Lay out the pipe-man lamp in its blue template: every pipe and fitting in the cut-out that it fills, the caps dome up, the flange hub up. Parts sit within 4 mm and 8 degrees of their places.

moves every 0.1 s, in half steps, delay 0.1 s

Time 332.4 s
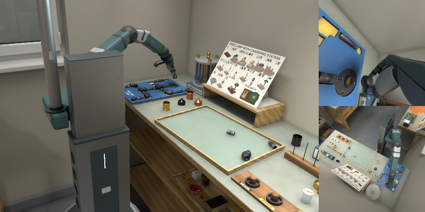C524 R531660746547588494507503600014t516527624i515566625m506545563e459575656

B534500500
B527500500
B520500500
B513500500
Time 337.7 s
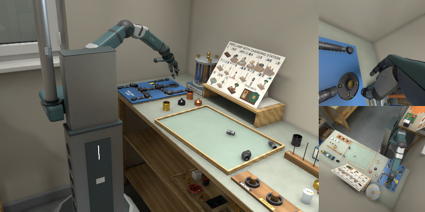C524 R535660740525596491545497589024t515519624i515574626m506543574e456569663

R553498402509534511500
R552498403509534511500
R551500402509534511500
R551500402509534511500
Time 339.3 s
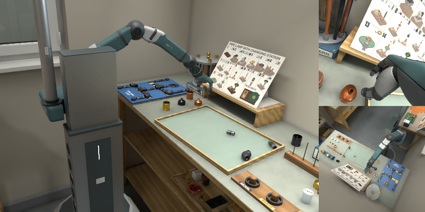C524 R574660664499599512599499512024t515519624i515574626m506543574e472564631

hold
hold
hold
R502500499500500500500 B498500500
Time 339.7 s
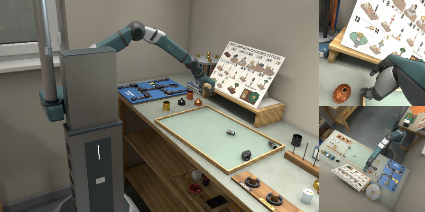C524 R575660661499599514600500507024t515519624i515574626m506543574e473565629

R500500500 B492500500
B484500500
B475500500
B467500500
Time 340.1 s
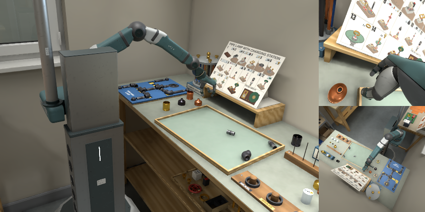C524 R577660657499599514600500507024t515519624i515574626m506543574e475565626

B460500500
B453500499
B446500499
B440500499
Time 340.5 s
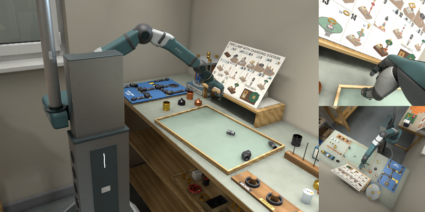C524 R587660642499599514600500507024t515519624i515574626m506543574e483565612

B436500500
B433500500
B430500500
B428500500
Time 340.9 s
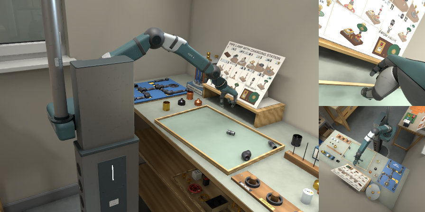C524 R600660617499599514600500507024t515519624i515574626m506543574e496565588

B427500499
B428500499
B430500499
B433500500
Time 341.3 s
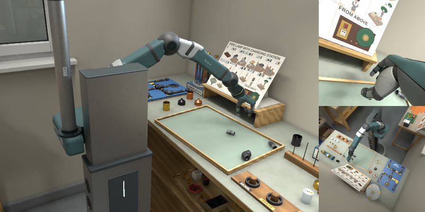C524 R616660590499599514600500507024t515519624i515574626m506543574e512565562

B436500500
B440500500
B445500500
B452500500
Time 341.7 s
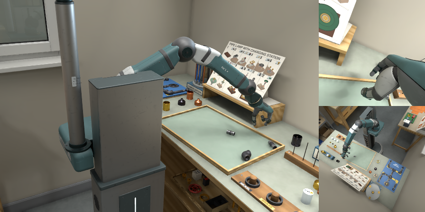C524 R629660567499599514600500507024t515519624i515574626m506543574e525565538

B459500500
B467500499
B475500499
B483500500
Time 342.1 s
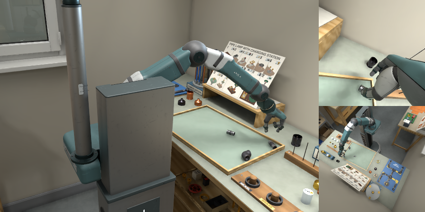C524 R638660553499599514600500507024t515519624i515574626m506543574e534565522

B492500500
hold
hold
hold
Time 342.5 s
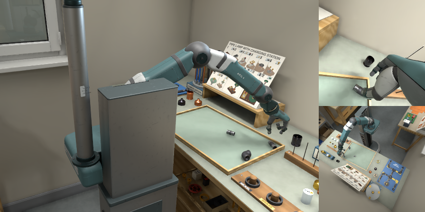C524 R639660550499599514600500507024t515519624i515574626m506543574e537565518

hold
R496522493497496500500t500501500i500498500
R494546490493492501500t500505499i501494499
R497556490494494500500t500504500i500496500
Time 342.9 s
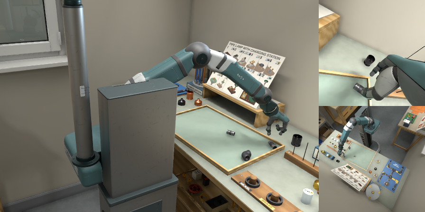C524 R638663549499599512600500509024t515520624i515574626m506543574e537566518

R500552494t500504500i500496500
R499544498t500501500i499500500
R500532500t500503499i500495499
R500518500t500499500i500501500
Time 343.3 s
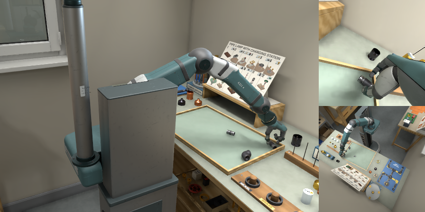C524 R638674548499599510599500511017t515524624i515570625m506543574e540571518

Ri500501500
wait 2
Rt500504500i500496500
hold
Ri500496500
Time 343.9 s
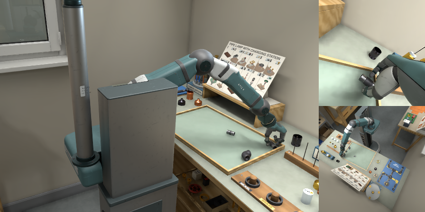C524 R638675548499599510599500511018t515524624i515570625m506543574e541572519

Rt500503500i500496500
Rt500503500i500496500
Ri500496500
Rt499503500i500495500
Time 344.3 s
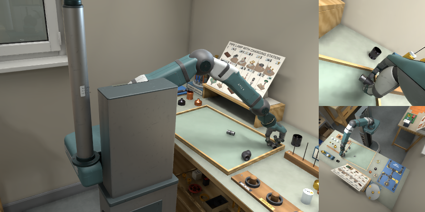C524 R638675548499599510599500511010t516528624i515565625m506543574e541572519

Rt499503500i500495500
Rt500501500i500498499
Rt501506499i501494498m500500498
Rt502511496i502490496m500500497
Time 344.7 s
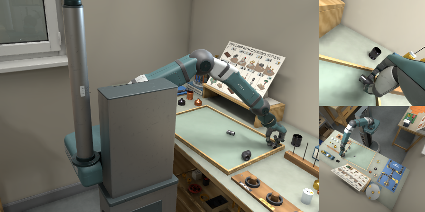C524 R638675548499599510599500511008t515529624i515562626m506543574e541572519

Rt502513496i502489496
Rt501513496i502488496m500500497
Rm500500497
Rm500500497
